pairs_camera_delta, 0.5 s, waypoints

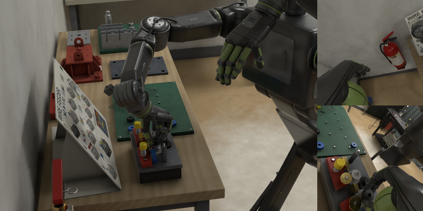R -10 100 1511, 4 89 46, 70 -36 62, 18, tips 14 30 124, 24 63 125, 6 63 125, -10 43 56, -22 41 51. L 189 -81 1166, 4 88 48, 85 -28 45, 96, tips 15 12 123, 21 -106 124, 4 -106 125, -13 -107 122, -28 -104 102. Base. Camera 1766, -4 -88 -47

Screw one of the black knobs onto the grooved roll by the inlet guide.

R: position x=+0 y=+0 z=+2 rotation rx=+1.8 ry=+58.5 rz=+30.9 grip=-15 thumb thumb_x=+5 thumb_y=+25 thumb_z=-8 index index_x=-2 index_y=-10 index_z=-3 middle middle_x=+0 middle_y=-10 middle_z=-4 ring ring_x=+0 ring_y=+0 ring_z=+0 little little_x=+0 little_y=+0 little_z=+0 | L: position x=+0 y=-1 z=+1 | base forward=+0 left=+0 turn_left=+0.0
